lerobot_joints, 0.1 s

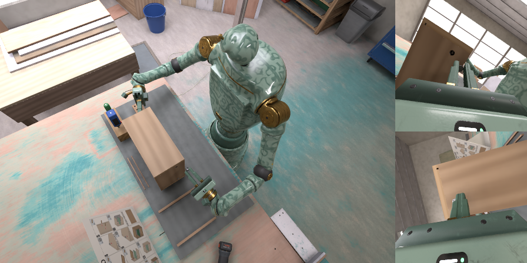R joints 26 36 -9 100 130 -63 43, 541 -182 232, 43 90 -1, -1 -1 -100, 0. L joints 25 30 -2 87 160 -91 -33, 499 218 238, 18 -95 26, -94 -9 33, 12. Torso joints 312. Base. Camera 647 444 1183, -28 -35 -89, -83 56 4
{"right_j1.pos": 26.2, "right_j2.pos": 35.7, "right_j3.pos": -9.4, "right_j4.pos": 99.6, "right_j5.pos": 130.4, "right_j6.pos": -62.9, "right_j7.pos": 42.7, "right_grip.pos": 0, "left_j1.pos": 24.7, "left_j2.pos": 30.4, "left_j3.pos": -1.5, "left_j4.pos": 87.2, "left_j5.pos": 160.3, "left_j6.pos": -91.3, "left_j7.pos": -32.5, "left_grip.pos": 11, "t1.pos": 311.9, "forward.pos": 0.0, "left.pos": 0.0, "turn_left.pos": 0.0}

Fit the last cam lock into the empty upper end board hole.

{"right_j1.pos": 26.1, "right_j2.pos": 35.8, "right_j3.pos": -9.3, "right_j4.pos": 99.8, "right_j5.pos": 130.5, "right_j6.pos": -62.9, "right_j7.pos": 42.8, "right_grip.pos": 0, "left_j1.pos": 34.7, "left_j2.pos": 21.6, "left_j3.pos": 0.7, "left_j4.pos": 73.0, "left_j5.pos": 164.3, "left_j6.pos": -103.3, "left_j7.pos": -30.8, "left_grip.pos": 0, "t1.pos": 311.2, "forward.pos": 0.0, "left.pos": 0.0, "turn_left.pos": 0.0}
